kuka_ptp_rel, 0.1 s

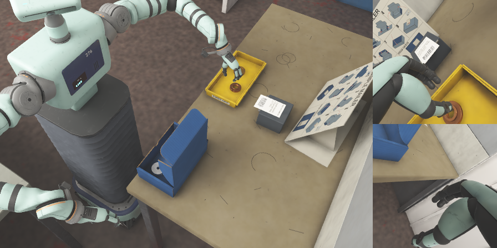R joints 35 101 -47 116 104 -34 7, 431 -372 1042, 7 3 -100, 88 48 7, 62, tips 13 2 105, 18 76 106, 4 77 105. L joints 20 77 -19 106 82 -65 41, 481 406 1017, 2 0 -100, -99 11 -2, 34, tips 13 -16 104, 18 -63 106, 3 -63 105. Torso joints 329. Base. Camera 816 -519 2063, -29 48 -83, 85 52 0

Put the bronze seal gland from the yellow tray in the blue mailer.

R: GRIP(61.8)
L: PTP_REL {A1 -0.01, A2 -0.18, A3 0.05, A4 -0.72, A5 1.11, A6 0.64, A7 -2.76}
L: GRIP(32.3)
L: SET_thumb({thumb_x 0.0, thumb_y -1.4, thumb_z 0.1})
L: SET_index({index_x 0.0, index_y 1.4, index_z 0.0})
L: SET_middle({middle_x 0.0, middle_y 1.3, middle_z -0.1})
